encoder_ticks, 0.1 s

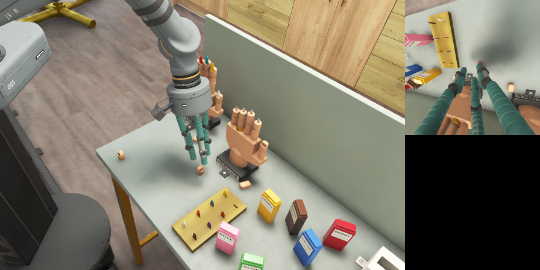R joints 56 -83 57 89 -44 38 -39, 589 -8 82, 23 -23 -95, -97 6 -25, 30. Torso joints 829. Base. Camera 625 -529 682, -5 70 -71, 99 11 4
2686,1104,2694,3061,1549,2484,1602,30,829,0,0,2048

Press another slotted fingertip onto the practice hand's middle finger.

2620,1260,2696,3020,1805,2518,1335,30,830,0,0,2048
